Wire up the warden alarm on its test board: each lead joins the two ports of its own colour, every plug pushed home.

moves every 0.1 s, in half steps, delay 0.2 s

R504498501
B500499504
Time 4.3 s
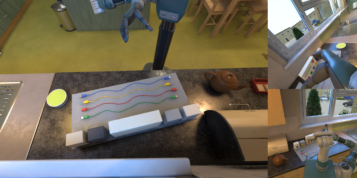C563 R499590365541538417410500456096t515488623i521606624m504606625r487607622l472604602e440607456

B502497513
B504495526
B506492539
B508489551
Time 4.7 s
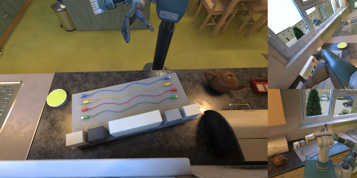C563 R501590364543538418411500454096t515488623i521606624m504606625r487607622l472604602e440607454

B509487560
R502500502 B510486568
B511485573
B512485576
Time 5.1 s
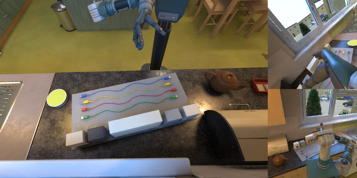C563 R516590355555538426420500440096t515488623i521606624m504606625r487607622l472604602e441607436

B512485576
B512485575
B511485571
B510487565
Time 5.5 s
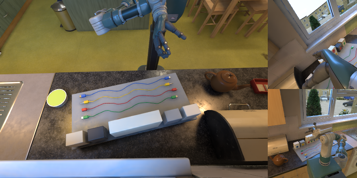C563 R543590345572538442437500422096t515488623i521606624m504606625r487607622l472604602e451607402

B508489557
B507491547
B505493535
B503495522
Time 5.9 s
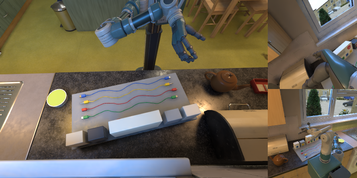C563 R561590343580538455451500413096t515488623i521606624m504606625r487607622l472604602e459607386

B501498510
hold
hold
hold
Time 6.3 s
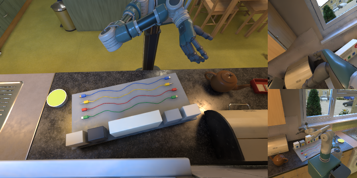C563 R567590343583538459456500410096t515488623i521606624m504606625r487607622l472604602e465607378

hold
hold
R501490503e495494502
R502474505e497476501
